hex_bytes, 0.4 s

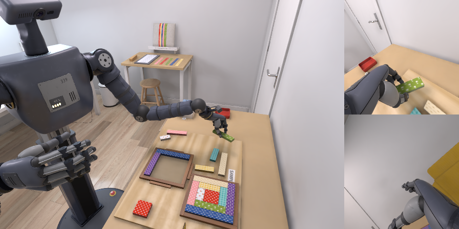R -215 269 330, 65 -5 76, 72 -26 -64, 96, tips 15 -12 123, 21 106 124, 4 106 125, -13 107 122, -28 104 102. L 251 655 842, 26 92 -30, -73 -2 -69, 14, tips 15 -26 124, 16 -66 125, 6 -44 64, -9 -41 57, -21 -41 52. Base. Camera 751, -1 53 85, 100 3 0

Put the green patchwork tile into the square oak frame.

8008008008008008000008008008008008008008008008008008008008008008007799707B86417F4B1CFFF80C7F88088008008008017F37ED7F97E17F2800800800800800800
